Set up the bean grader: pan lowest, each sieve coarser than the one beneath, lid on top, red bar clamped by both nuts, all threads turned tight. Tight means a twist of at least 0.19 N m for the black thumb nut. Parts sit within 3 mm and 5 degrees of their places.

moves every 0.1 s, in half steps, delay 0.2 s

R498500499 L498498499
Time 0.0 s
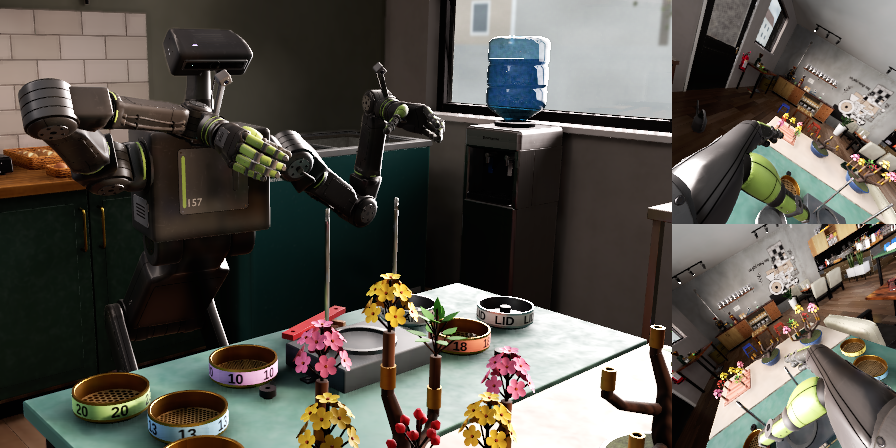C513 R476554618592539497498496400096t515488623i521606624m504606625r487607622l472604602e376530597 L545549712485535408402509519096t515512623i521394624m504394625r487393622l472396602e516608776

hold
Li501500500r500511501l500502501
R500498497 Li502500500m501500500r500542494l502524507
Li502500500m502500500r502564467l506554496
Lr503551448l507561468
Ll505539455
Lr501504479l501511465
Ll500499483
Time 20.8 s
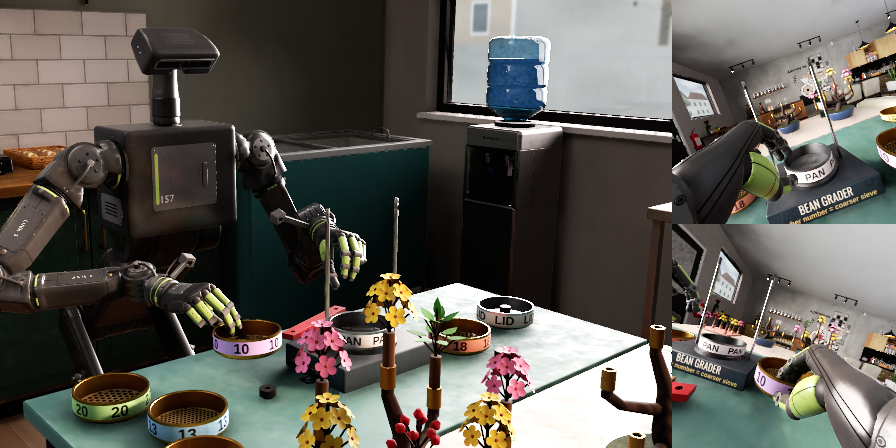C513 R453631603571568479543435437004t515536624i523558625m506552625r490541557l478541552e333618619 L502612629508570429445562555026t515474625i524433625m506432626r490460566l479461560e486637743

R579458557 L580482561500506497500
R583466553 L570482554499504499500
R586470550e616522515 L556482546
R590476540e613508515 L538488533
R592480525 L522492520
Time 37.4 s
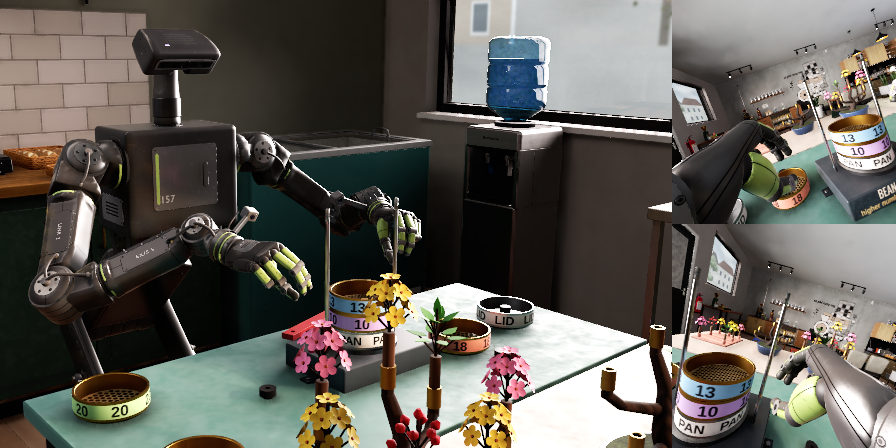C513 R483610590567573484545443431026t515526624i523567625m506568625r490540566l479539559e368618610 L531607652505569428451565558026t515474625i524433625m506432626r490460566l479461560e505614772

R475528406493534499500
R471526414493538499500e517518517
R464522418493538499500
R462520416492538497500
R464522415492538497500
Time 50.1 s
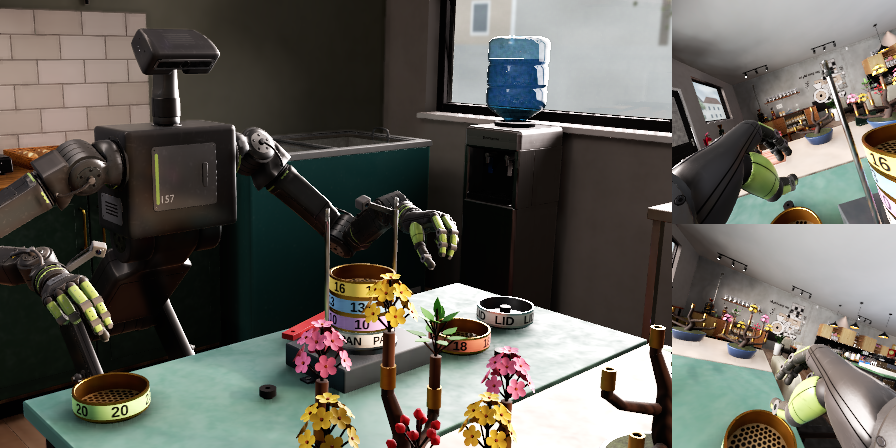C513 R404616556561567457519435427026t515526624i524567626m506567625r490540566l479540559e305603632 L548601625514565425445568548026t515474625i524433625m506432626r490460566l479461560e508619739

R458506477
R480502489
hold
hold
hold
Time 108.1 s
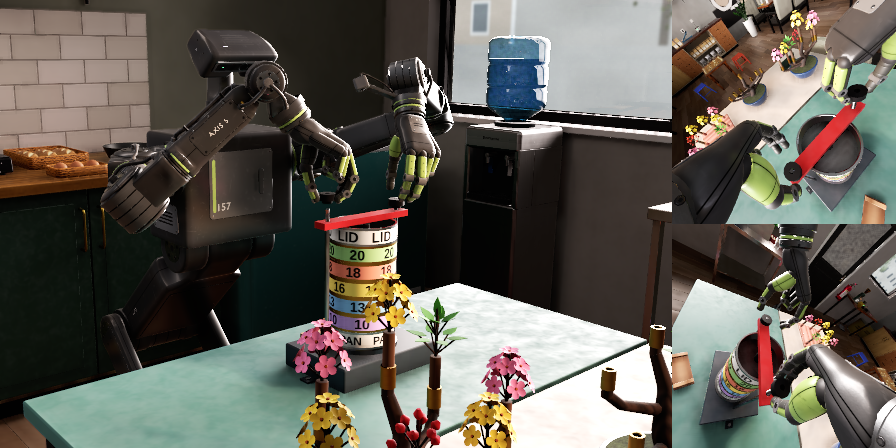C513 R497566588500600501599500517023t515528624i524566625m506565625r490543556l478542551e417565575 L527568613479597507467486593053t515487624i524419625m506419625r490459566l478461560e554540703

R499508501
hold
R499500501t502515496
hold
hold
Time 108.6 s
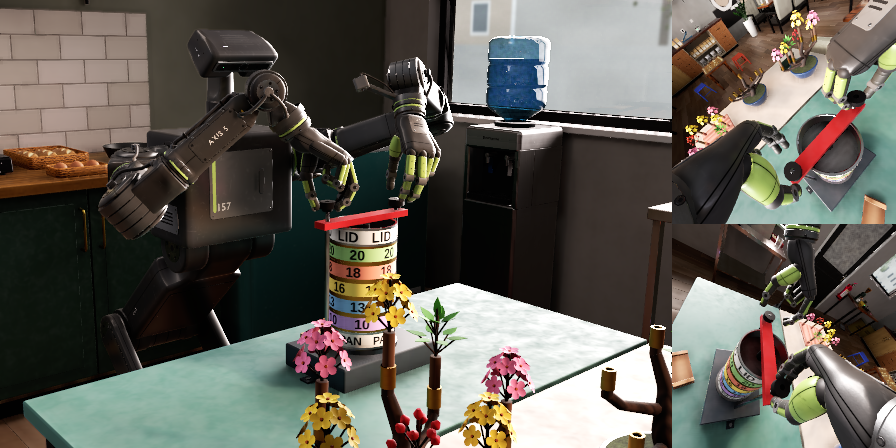C513 R497569589500600501599500517023t515528624i524566625m506565625r490543556l478542551e416568575 L527568613479597507467486593053t515487624i524419625m506419625r490459566l478461560e554540703

hold
R499506501
R499514501
R499518501
R499514501500502500500
R499506501500516500500e493496499
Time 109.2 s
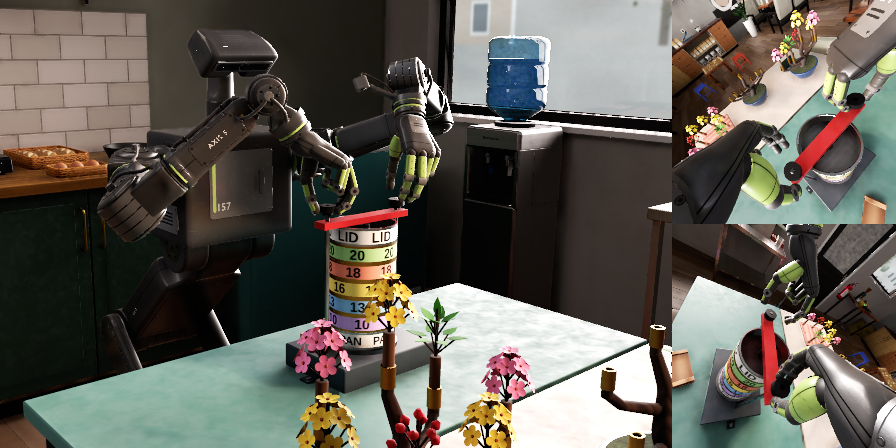C513 R497571589500600501599500517023t515528624i524566625m506565625r490543556l478542551e415569575 L527568613479597507467486593053t515487624i524419625m506419625r490459566l478461560e554540703

R499500501500530500500
R497498503500536500500
R497498503500538500500
R499498501500538500500t502516496i498490497m500494498
R499498501500538500500
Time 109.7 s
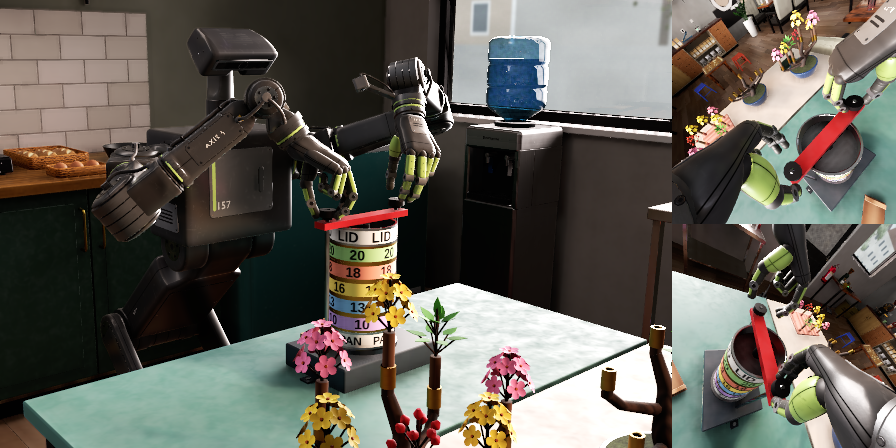C513 R497573589500600501600500499023t515528624i524566625m506565625r490543556l478542551e413569575 L527568613479597508467486593053t515487624i524419625m506419625r490459566l478461560e555539703

R499498501500536500500t503516496
R499498501499536501500
R499498501499538501500
R499498501500536500500
R499498501500522500500
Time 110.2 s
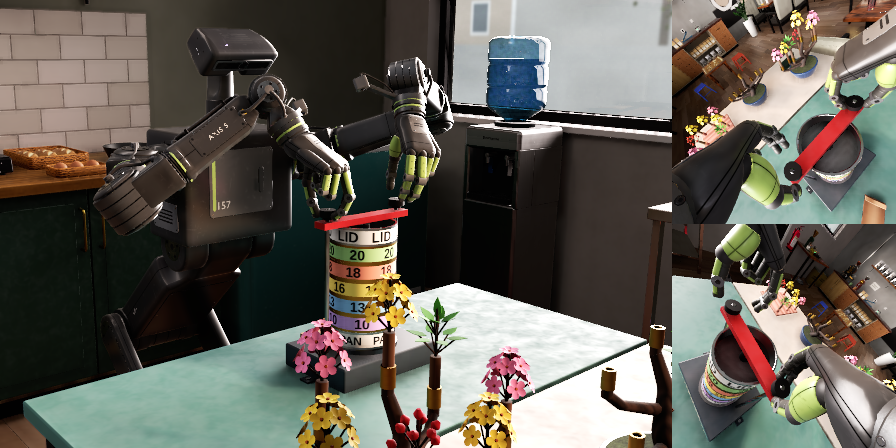C513 R497573589500600500592500462023t515528625i523566625m506565625r490543556l478542551e414566575 L527568613479597507467486593053t515487624i524419625m506419625r490459566l478461560e555539703

hold
hold
Rt502513497i499493498m500495499 L499500501
R499498501501500499500t500504499i500498499m500498499 L499502501497498500500
R500500500506500500500t500499500i500501500m500501500
R501500499510500502500t500497500i500503500m500503500
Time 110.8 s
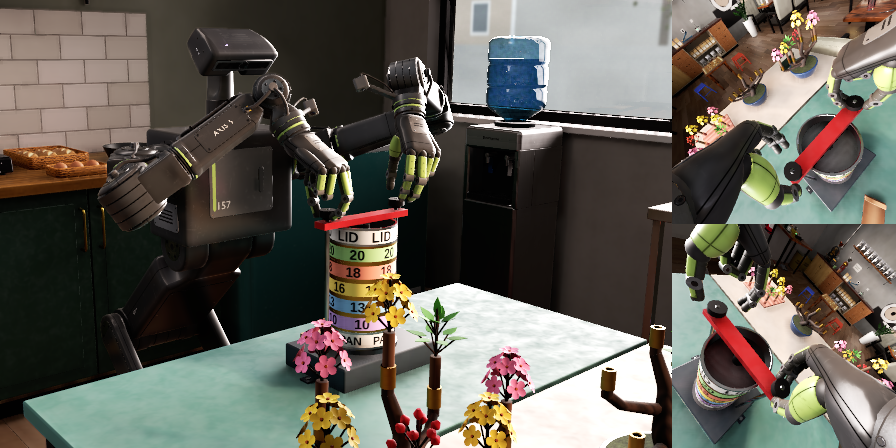C513 R497573589500600500586500450023t515528625i523566625m506565625r490543556l478542551e416565575 L527568613479597507467486593053t515487624i524419625m506419625r490459566l478461560e555539703

R503502497514500503500t500495500i500505500m500505500
R504502496514500503500t501484499i500515500m500517500r500499502l500500503
R504502496514500503500t501484499i500512500m500514500r500498506l500499503
R504500496516500502500t500491499r500499504l501498506
R504500496516502502500t500499500l501499503
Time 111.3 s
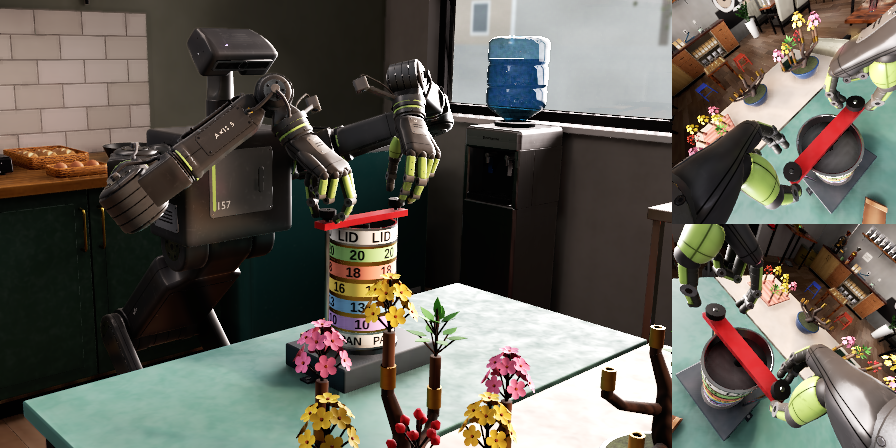C513 R498574588499599510586506450037t515520625i523573625m506572625r490543557l478541552e417566575 L527568613479598506466487593053t515487624i524419625m506419625r490459566l478461560e555540704

R503500497513502502500r500500502l500500503
R501500499507500501500l500500502
Rr500500502
Rr500500502
Rr500500502l501500501
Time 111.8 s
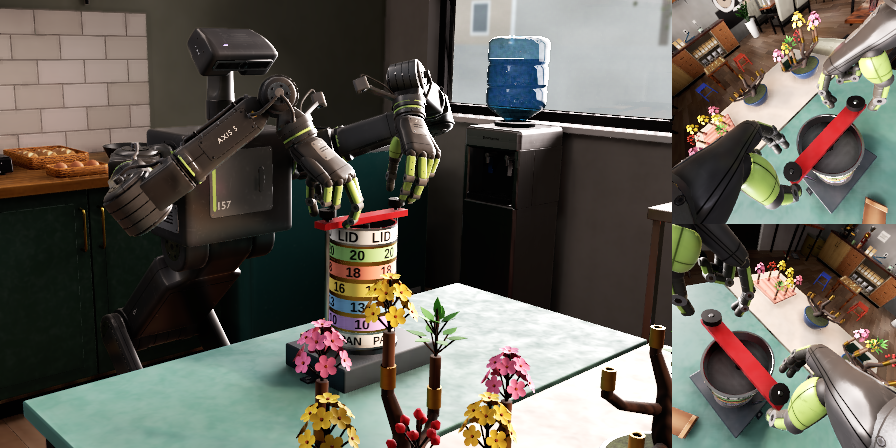C513 R499574587497598522586514450054t515512624i523581625m506582625r490541562l478540557e418567576 L527568613479598506466487593053t515487624i524419625m506419625r490459566l478461560e555540704

Rr500500502
hold
Rr500499501l500499501 L499500501
R497496503 L499512501503500500500
R496496504501502499500r500499501 L500524503
R497496503 L500526503
R500498500500500500500 L499522501
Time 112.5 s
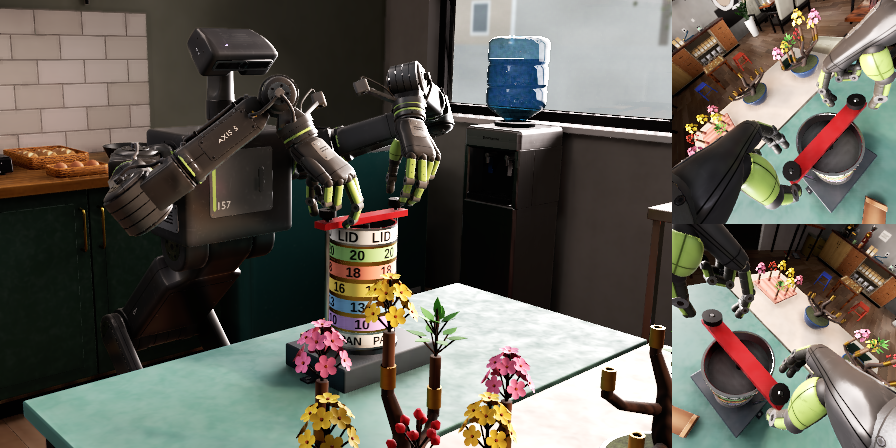C513 R499574588497598522586514450054t515512624i523581625m506582625r490540566l478539560e418567576 L527570613479597507466486593053t515487624i524419625m506419625r490459566l478461560e555540704

R509498497 L501512493
R516498496 L506502486
R521498504 L519498487
R525498514 L528498495
R532498510t501504500 L531498489
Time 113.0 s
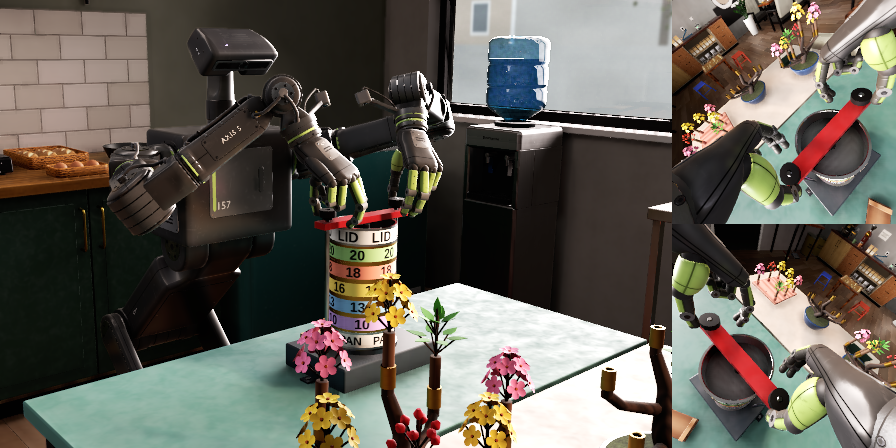C513 R501574587497597522586514450057t515510624i523581625m506582625r490540566l478539560e419566576 L528574611479597507466485593055t515489624i524419625m506419625r490459566l478461560e555542703

R534498498t501506500 L526500480t499494500e493498484
R526498480t501507500e514492506 L510500470
R512500469t499508500e504488501 L492498466t501493500
R495498463t497507500 L473496470
R481500463t495504500 L461496480t504494500
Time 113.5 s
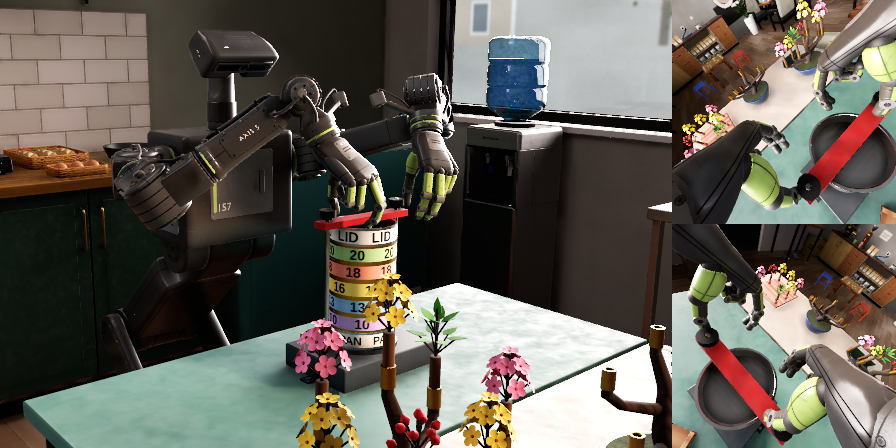C513 R509574588497597522586514450057t518509624i523581625m506582625r490540566l478539560e425565578 L534574608478597507466485593057t513491624i524419625m506419625r490459566l478461560e554543700

R468500473t493500500 L455498497t508497500
R459500487t494497500 L455498511t510502501
R460498505t495494500 L466498525t508509501
R470496521t499494500 L483498537t504512501
R484496532t501495500 L504498538t501510500
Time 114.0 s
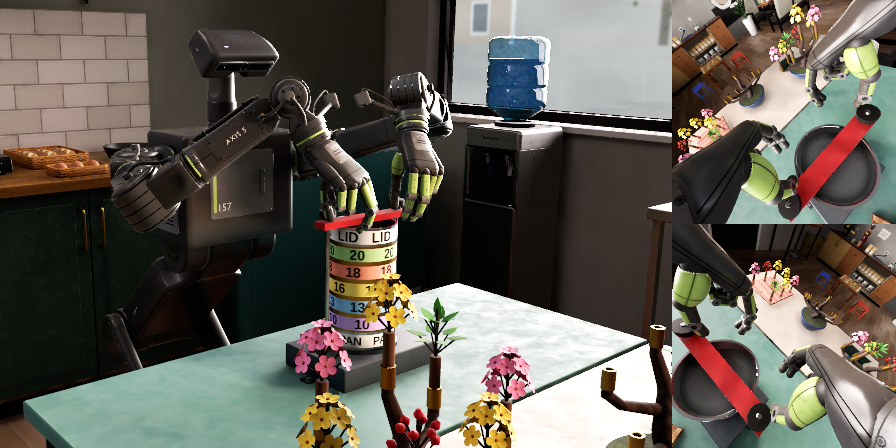C513 R504574580497597522585514450049t513518624i523581625m506582625r490540566l478539560e421565576 L526574604479597508467485593044t517478624i524419625m506419625r490459566l478461560e553541696

R498500535t503496500 L521500533t499507500
R514500534t504497500 L531502520t497503500
R525500529t505499500 L535500507t495500500
R532498516t506502500 L533498493t495498500
R534498503t505504500 L527500482t495495500e496498487
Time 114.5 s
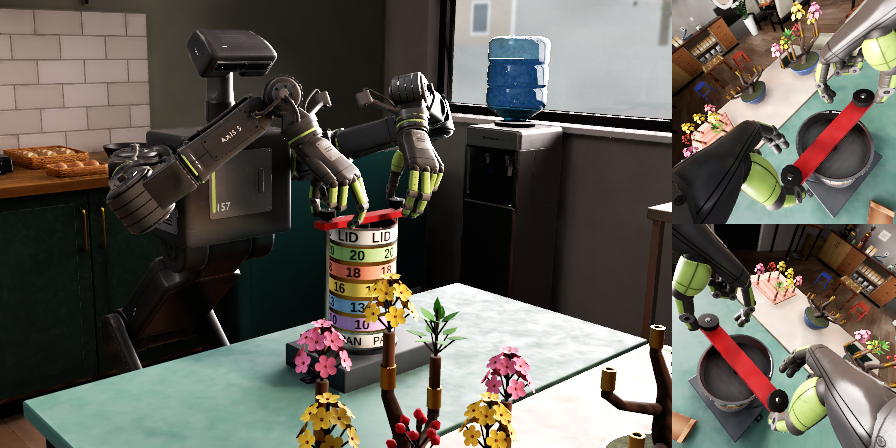C513 R502574587497597522586514450058t512508624i523581625m506582625r490540566l478539560e419566576 L529574611479597507466486593058t519492624i524419625m506419625r490459566l478461560e555543702

R527498485t503506500 L512500472t496494500
R517498472t501506500 L496498467t498493500
R500498466t499506500 L478498471t500494500
R486500466t496505500 L466496480t503494500
R471500470t494502500 L458498491t506496501
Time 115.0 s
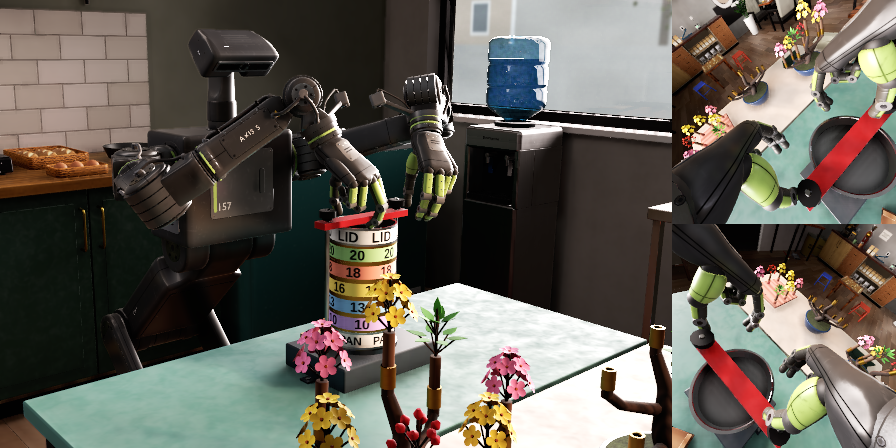C513 R510574585497597522586514450054t521512624i523581625m506582625r490540566l478539560e425564578 L533574605478597507466485593055t510489624i524419625m506419625r490459566l478461560e554543699

R461500483t492498501 L453498504t511500501
R458500500t492495501 L459498521t512506502
R463498517t495492501 L473498535t510513502
R477496531t498492500 L497498540t504514501
R494498537t500494500 L517500537t500509500
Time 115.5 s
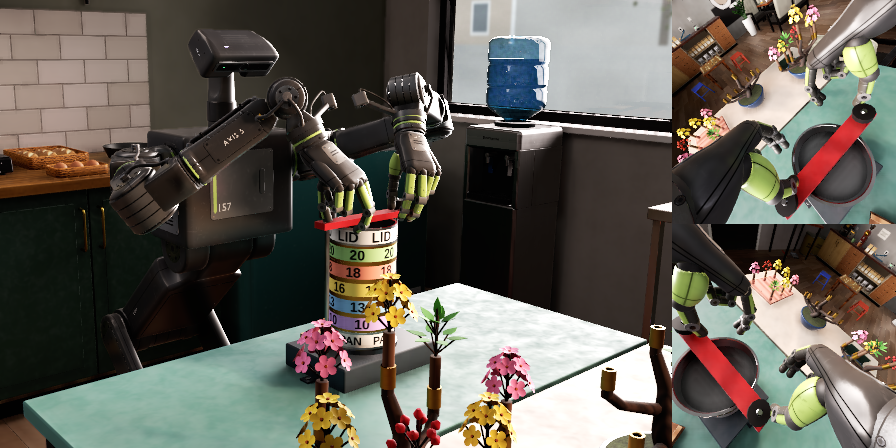C513 R502574580497597522585514450049t513517625i523581625m506582625r490540566l478539560e420565576 L525574605479597508467485593044t518478624i524419625m506419625r490459566l478461560e553541696

R511500534t502496500 L529502524t497503499
R521500530t503498500 L535500510t495499500
R527500519t505501500 L534498498e501500504
R531498506t505503500 L528498486t495495500
R528498489t504506500 L516498473t497493499
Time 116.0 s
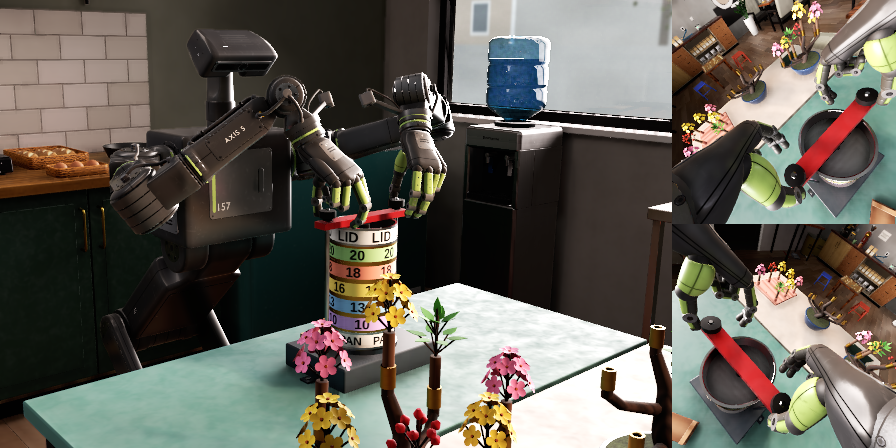C513 R503574588497597522586514450059t511507624i523581625m506582625r490540566l478539560e421566576 L530574611479597507466486593059t518493625i524419625m506419625r490459566l478461560e555543703

R521498476t502507500 L502500467t498493499
R506498466t500508500 L483498469t500493500
R491500462t497508500 L469498474t502495500
R475500466t494505500 L459498487t505496500
R463500477t492500500 L453498501t508500501
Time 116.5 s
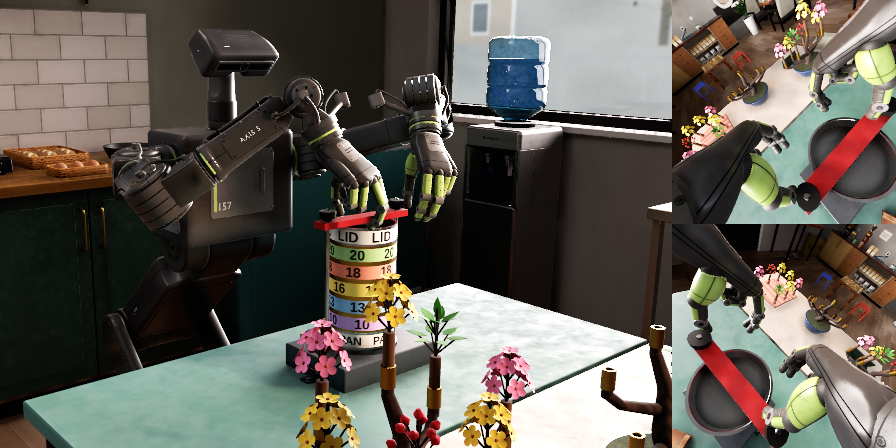C513 R510574584497597522585514450053t522513624i523581625m506582625r490540566l478539560e426565578 L533575604479597507466486593052t509486624i524419625m506419625r490459566l478461560e554543698

R458498494t492496500 L459498518t509505501
R459498512t494493500e472502491 L470498532t508511502
R473496527t497493500 L493498541t503513501
R490498535t500495500 L512500538t500511501
R508500534t502497500 L528500526t498505500
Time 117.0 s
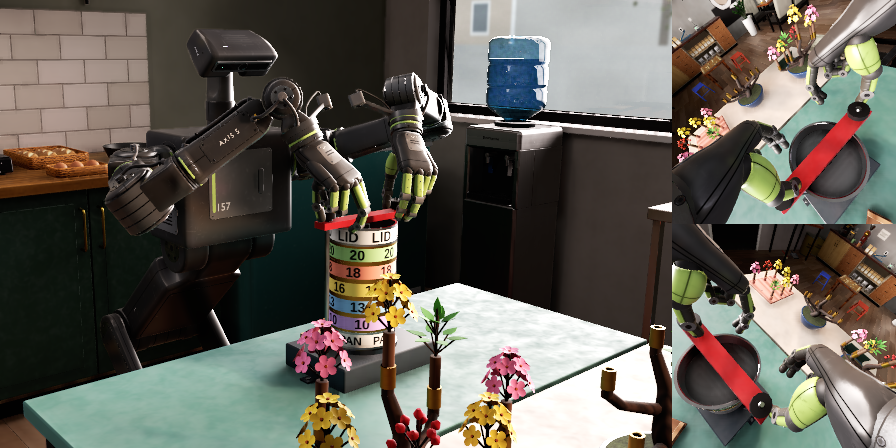C513 R501574581497597522585514450051t512515624i523581625m506582625r490540566l478539560e419566576 L524574606479597508466485593049t518483624i524419625m506419625r490459566l478461560e553542697

R519500531t504499500 L534500514t496501500
R527498521t505501500 L534500500t496498500e501500507
R532498510t506504500 L531500489t495496500
R531498495t505506500 L520498478t496493500
R526498480t503507500 L506500469
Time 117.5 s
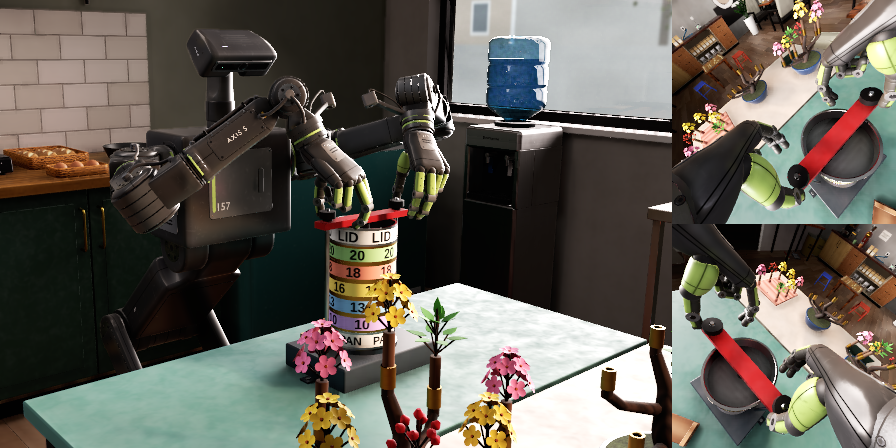C513 R503575588497597522586514450059t513507624i523581625m506582625r490540566l478539560e421566576 L530575611479597507466486593059t517493625i524419625m506419625r490459566l478461560e555543703

R510498468t500508500 L489498469t500493499
R498498466 L475498474
R490498476t495504500 L476498484t504495500
Rt493500500 Lt507498500
Rt493498501 Lt508502501
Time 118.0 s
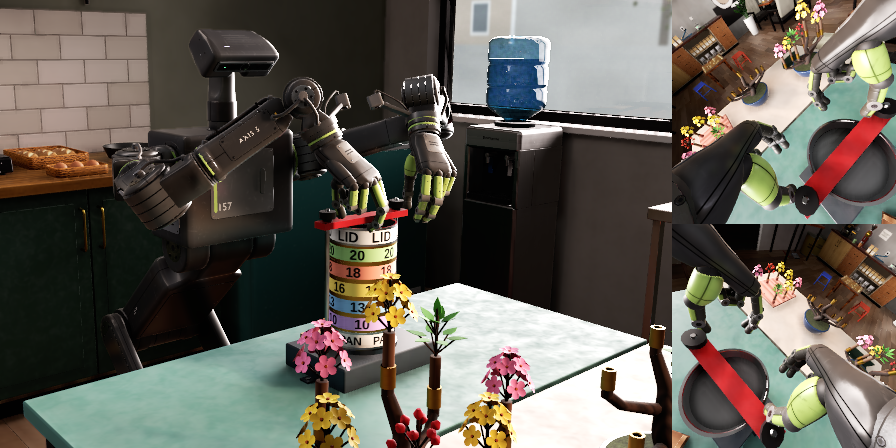C513 R510575583497597522585514450050t521516624i523581625m506582625r490540566l478539560e425565578 L532575604479597507466486593050t509484623i524419625m506419625r490459566l478461560e553543697

Rt494496501 Lt507504501
R493498501t495495500 Lt506506501
R485500493t496494500 L480498503t506508501
R475500486t496493500 L466496502t505509501
R465500490t497491500 L460498511t505511501
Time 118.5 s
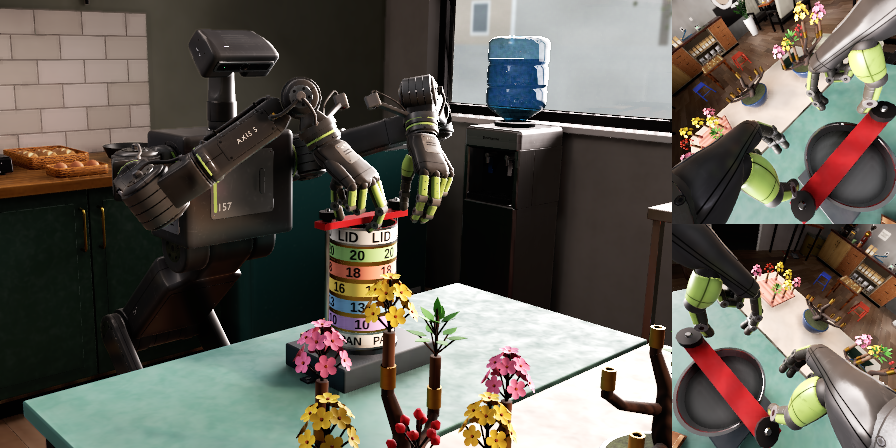C513 R509574582497597522585514450048t515518624i523581625m506582625r490540566l478539560e425565578 L531575603479597507466486593047t515481624i524419625m506419625r490459566l478461560e553542696

R462498501t498491500 L466498522t503514501
R470496515t500493500 L481498532t499512500
R480498525t502498500 L497498534t497504500
R493500530t503502500 L512498530t496497500
R501500530t503503500 L520498523t496495500
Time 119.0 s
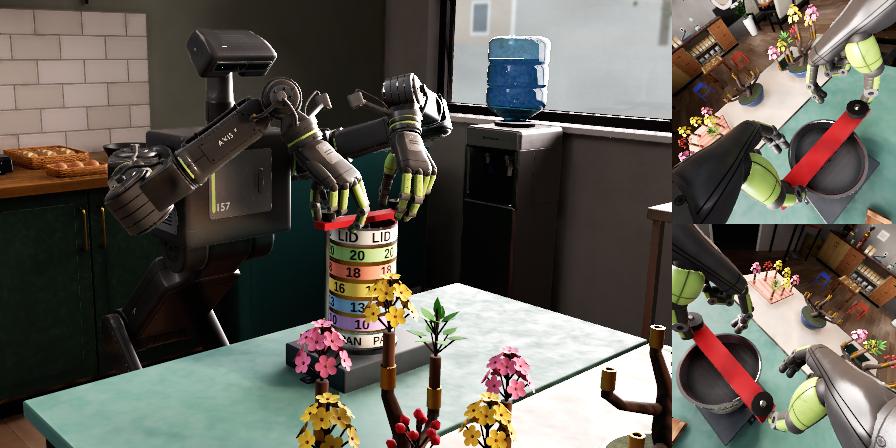C513 R501574582497598522586513450057t512509624i523581625m506582625r490540566l478539560e419566576 L524575607479597507466486593058t519493625i524419625m506419625r490459566l478461560e553542698

R504498521t503503500 L514500514
L507500507
Rt504504500 Lt497497499
R500498503t504504500 Lt497496499
Rt504505500 L501498501t496496499
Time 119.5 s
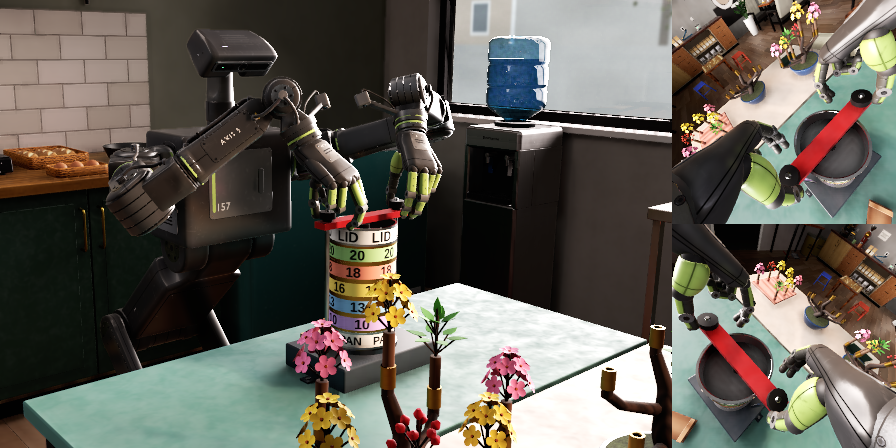C513 R501575586497597522586514450057t513510624i523581625m506582625r490540566l478539560e419567576 L527575611479597507466486593056t517490625i524419625m506419625r490459566l478461560e555543702

R510498510t504505500 L514498503
R521498516t504505500 L527498502t496495500e501498504
R531498514t504506500 L531498495
R534498503 L527498485t498493500
R527498488t501507499 L513500476
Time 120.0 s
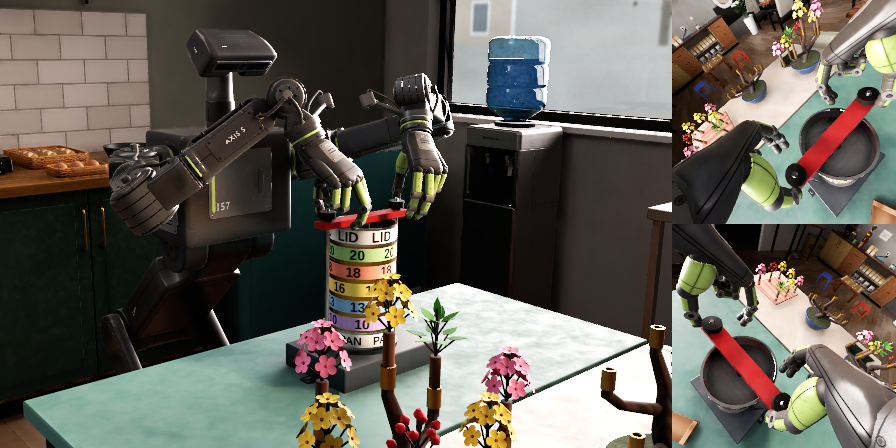C513 R503575589497597522586514450057t516510624i523581625m506582625r490540566l478539560e421566576 L531575611479597507466485593056t514490624i524419625m506419625r490459566l478461560e556543703

R516498479t499505499 L497498472t502500500
R503498475 L485496473t502503500
R495498472t496500500 L476496479t503503500
R492498480t495499500 L479496487t505503501
R492498491t494497501 Lt508503501
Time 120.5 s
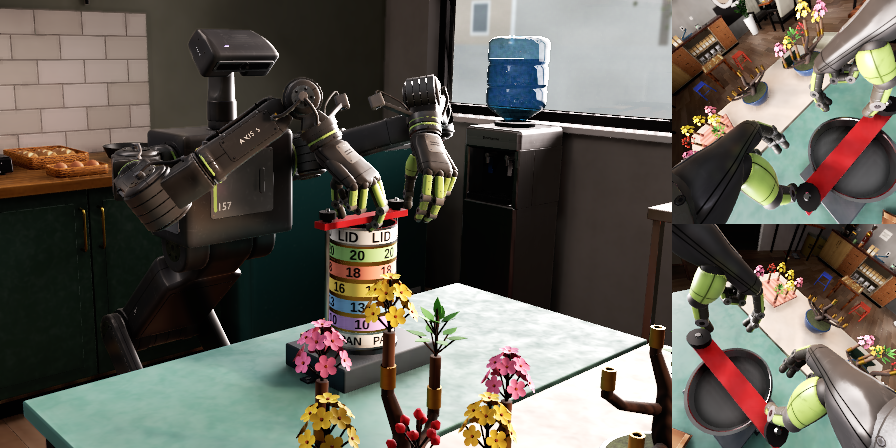C513 R509575584497597522586514450049t520517624i523581625m506582625r490540566l478539560e425565578 L533575605479597507466485593052t510486624i524419625m506419625r490459566l478461560e554543698

Rt495496501 Lt510504501
Rt495494501 Lt511505501
R493498501t495493500 Lt512506501
R485498493t495492500 L500496500t512507501
R473498484t496491500 L511496497t512509500
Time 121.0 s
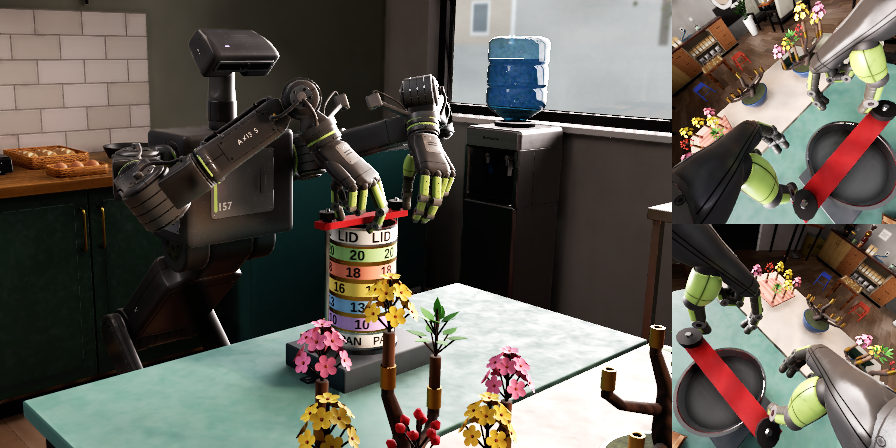C513 R509575582497597522585514450049t516518625i523581625m506582625r490540566l478539560e425565578 L532575603479597507467486593049t511483624i524419625m506419625r490459566l478461560e553543696

R463498488t495490500 L510492499
R463500500t497488500 L501484501t504506500
R469498514t500490499e477502494 L497474503t501505500
R477498522e484500496 L499468504t499505500
R490498530t503502500e493502499 L500476503t496502500
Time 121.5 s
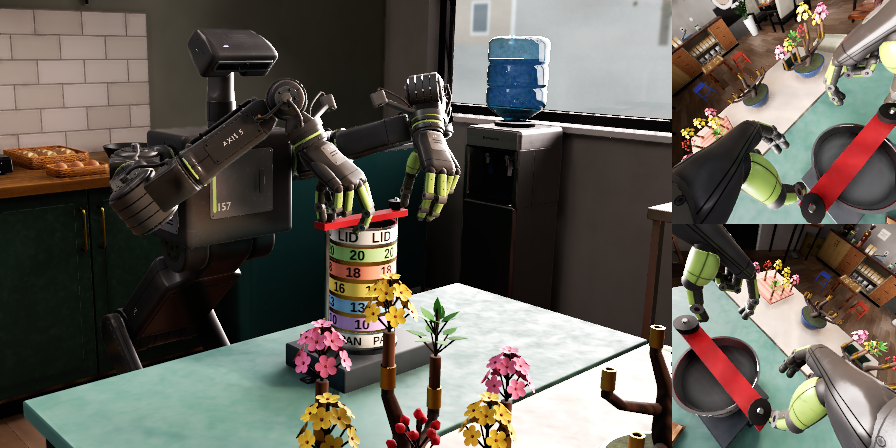C513 R503575580497597522585514450057t511509624i523581625m506582625r490540566l478539560e420566576 L534573602479597507466486593055t522489624i524419625m506419625r490459566l478461560e553543696

R500498531t503505500 Lt494497500
R504498521t503505501 Lt494496500
R501498510t502504500 Lt496496500
hold
Rt503505500
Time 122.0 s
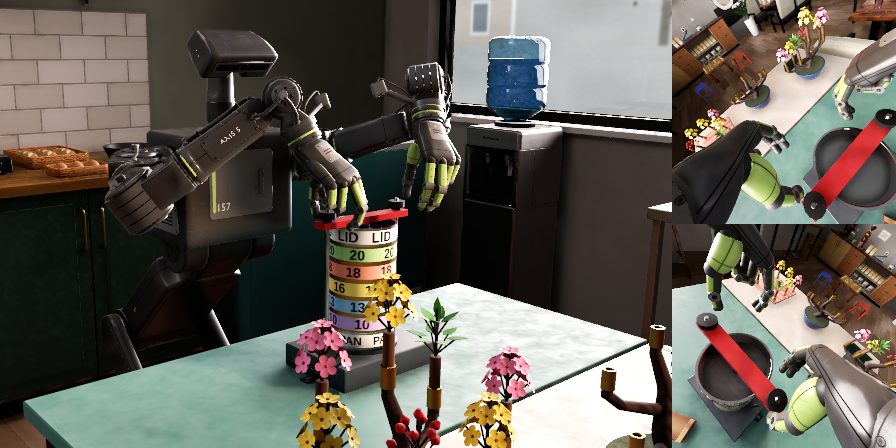C513 R501575586497597522586514450057t513509624i523581625m506582625r490540566l478539560e418566576 L534569602479597507466486593056t516490624i524419625m506419625r490459566l478461560e552541695

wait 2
Rt504505500 L500498503
Rt504505501 L501498504
Rt504506501
hold
Rt504506500
Rt504506500
R506498506t504507500
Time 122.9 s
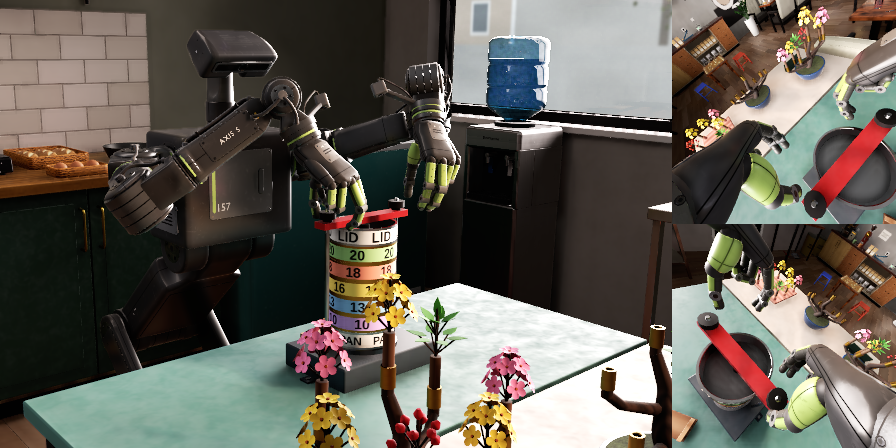C513 R501575586497597522586514450056t514511625i523581625m506582625r490540566l478539560e418566576 L534569603479597507466486593054t515488624i524419625m506419625r490459566l478461560e552541695

R517498514
R527498519
R534498512t505509499
R534498500
R527498485t502510499
R514498475
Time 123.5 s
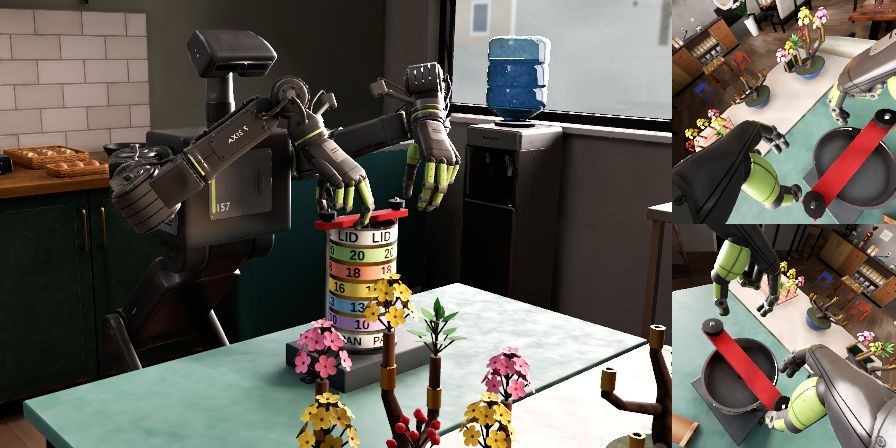C513 R504575589497597522586514451058t515508625i523581625m506582625r490540566l478539560e422565577 L534569603479597507466486593054t515488624i524419625m506419625r490459566l478461560e552541695

R502498470t498502500
R493498476t497498500
R493496487t496495500
Rt496493500
Rt495492500 L499498501
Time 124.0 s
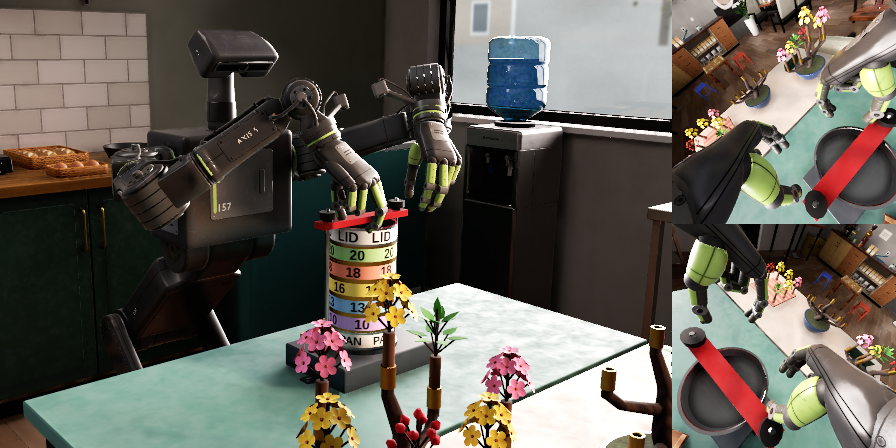C513 R509575583497597522586514450046t519520624i523581625m506582625r490540566l478539560e425565578 L534569603479597507466486593054t515488624i524419625m506419625r490459566l478461560e552541695

Rt495491500
R490498498t495490500
R480498491t494489500
R470500487t494488500
R462500490t492486500
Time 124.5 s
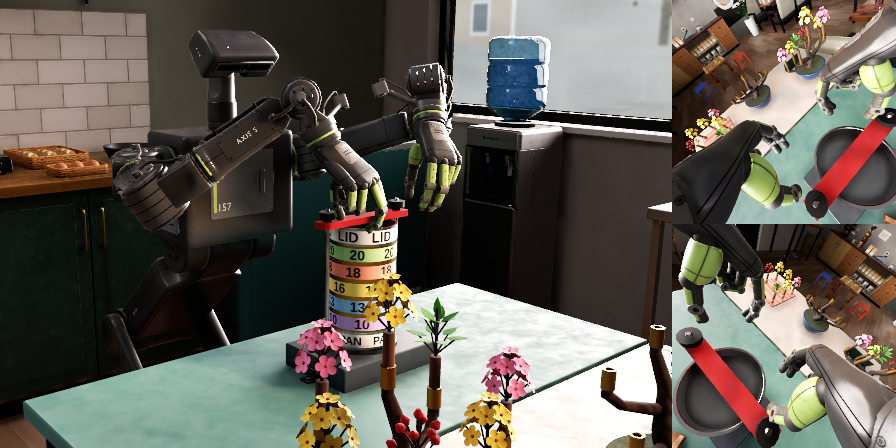C513 R509575582497597522585514450048t517518624i523581625m506582625r490540566l478539560e424565577 L535569603479597507466486593054t515488624i524419625m506419625r490459566l478461560e552541695

R459502501t492483500
R464500518t495482500
R480498528t500492500
R495498532t504504501
R504500530t505508501
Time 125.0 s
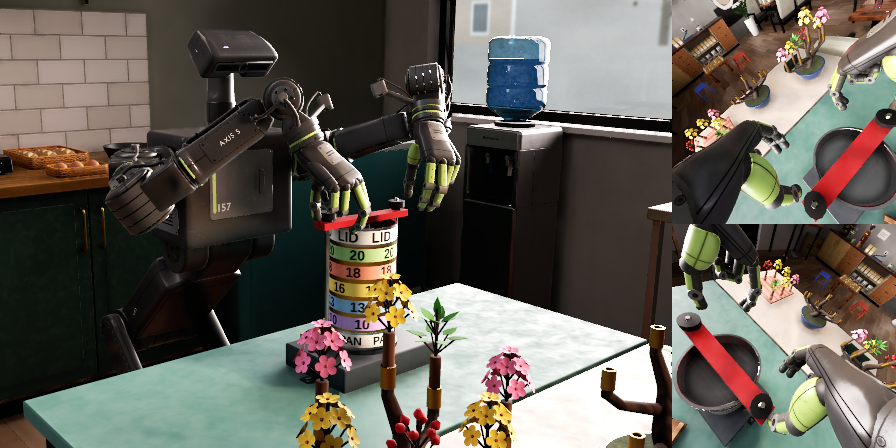C513 R502575580497597522585514450059t511507624i523581625m506582625r490540566l478539560e418566576 L534569602479597507466486593054t515488624i524419625m506419625r490459566l478461560e552541695

Rt504508500
R500498506
Rt502504500
Rt502505500
R497496503 L500492503t500498500i500501500m500501500
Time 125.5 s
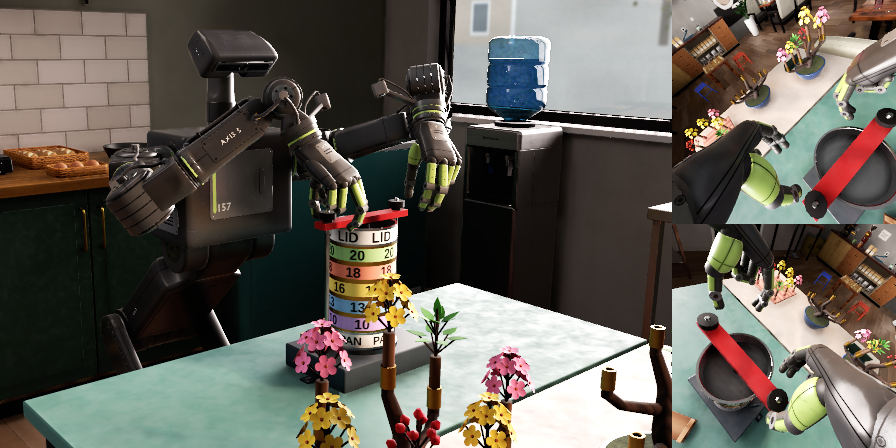C513 R501575587497597522586514450057t514509624i523581625m506582625r490540566l478539560e419567576 L534569603479597507466486593054t515488624i524419625m506419625r490459566l478461560e552541695

R489496506t502505500 L504474507500498500500t501490499i500505499m500504499r500500499l501499499
R484494507t502505500 L513464516500494497500t500498500i500501500m500501500r500500501l501500500e494474508
R489490506 L529468530500484494500t501489499i499506500m500506499r500500499l501500499e501478524
R496482504t500499500 L545476546500476492500t500498500i500501500m500501500r500500501l500500501e508486540
R500472503 L556484554500472492500t500489499i500506500m500505500r500500498l500500498e511492548
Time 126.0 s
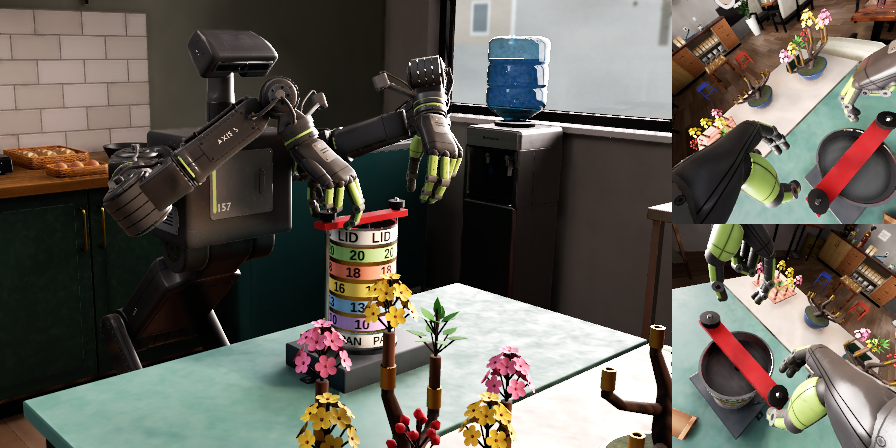C513 R499574587497597522586514450053t515514624i523581625m506582625r490540566l478539560e417567575 L536565604479598507464486592046t515482624i524422625m506422625r490459565l479461559e552538696

R499470504499496499500t499501500i500499500 L562486557502468490500t499505500i500499500m500499501r500500501l500500501
R497480506494482497500t500510499i500495500m500496499r500500499l501501499 L562488560502468490500
R496492504493472496500t500502500i500499500m501499500r500501500l501500500 L553488554500472489500i500497500l500500501
R496496504492466494500t501511499i500494500m500494499r500501498l500500499 L541490541500478492500
R496496504490464496500t500497501i500499501m500498501r500500501l500500501 L525494526501484496500
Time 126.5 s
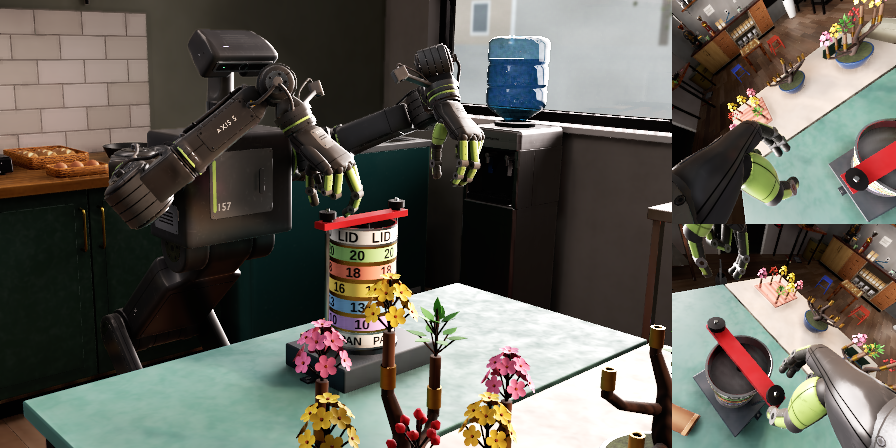C513 R499569588497598521587513452052t515514624i523580625m506582625r490540566l478539560e418564576 L550561615486599503443489581039t515478624i523425625m506424625r490460565l479461559e554536709

R494496503489464494500 L511496511
R494496506490464493500i500502500
R494496506492466494500
R494500506492466494500
R494504506490464493500
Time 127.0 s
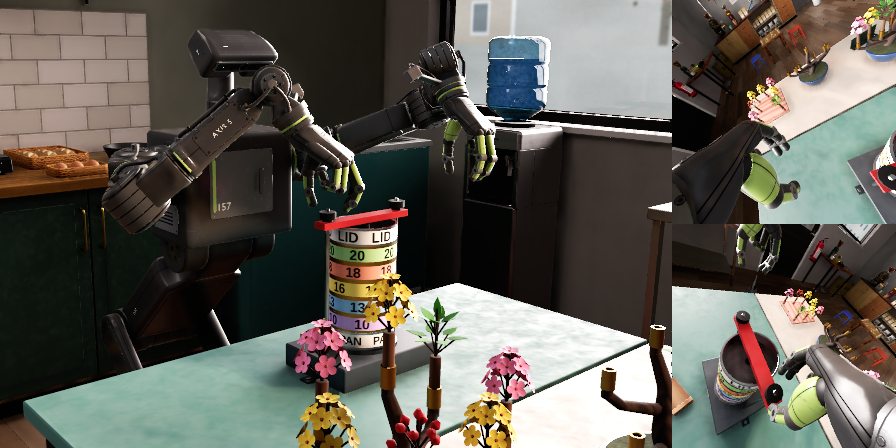C513 R498569588497599511598505482045t515518625i523577626m506578625r490540566l479539560e417566575 L558560623490600501431492572045t515484624i524423625m506423625r490460566l478461560e555536713

R496510504490466496500t500506500i500495500m500495500e493510499
R497522503492472497500
R497526503494480497500t500506500i500495500m500494500
R496516501497490497500t500505500i500495500m500494500
Rt500505500i500495500m500494500
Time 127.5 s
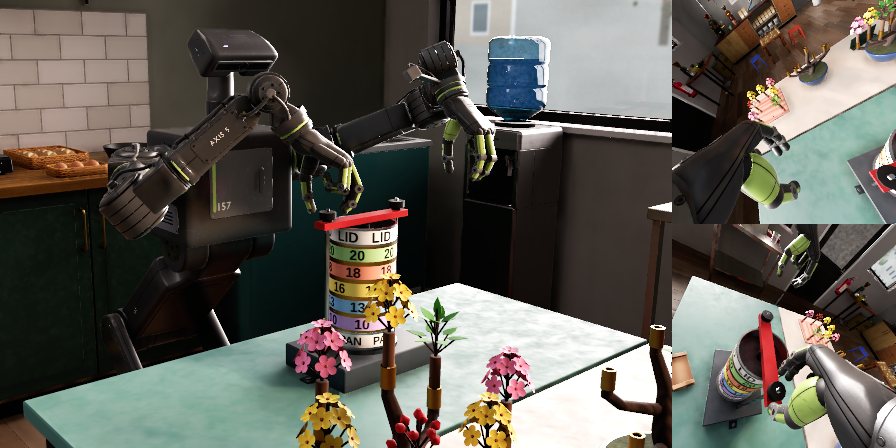C513 R498571589499600501599501516039t515520625i523574625m506574626r490540566l479539560e416569575 L558560623490600501431492572045t515484624i524423625m506423625r490460566l478461560e555536713

Rt500505500i500495500m500494500
Rt500505500i500495500m500494500
Rt500501500i500495500m500494500
Rt500504499i500499500m500498499l500500499
R499498501t501515496i499495498m500494497r500500498l500500498
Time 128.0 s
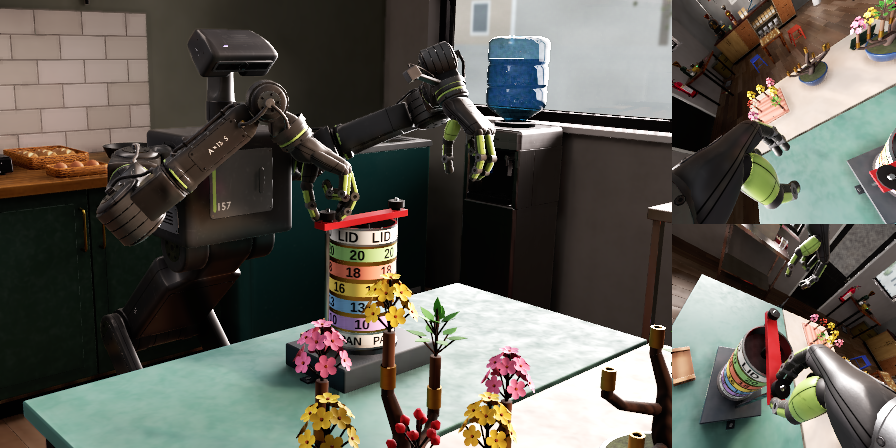C513 R497573589500600500598500520025t515526625i524566626m506565626r490540566l479539560e415571575 L558560623490600501431492572045t515484624i524423625m506423625r490460566l478461560e555536713

Rt502525492i499491497m500490495r500500497l501500497
Rt503529489i499488496m500487494r500500497
Rr500500497l501501497
Ri498487496m499486494r500500497
Rt503527490r500500497l500500498
R500496503500510500500r500500497l500500498
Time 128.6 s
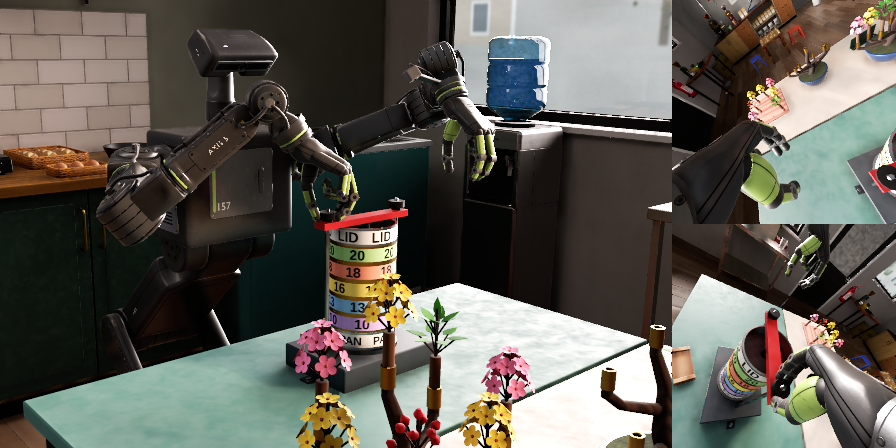C513 R497574589500600500598500520021t515529624i524565625m506565625r490540563l479539557e415571575 L558560623490600502431492572045t515484624i524423625m506423625r490460566l478461560e555536713

R499496501500534500500
R499496501500562500500i498488496r500501497l500501498
R500498500500584500500
R500498500501594501500r500501498l500501498
R500496500501600501500e523452506
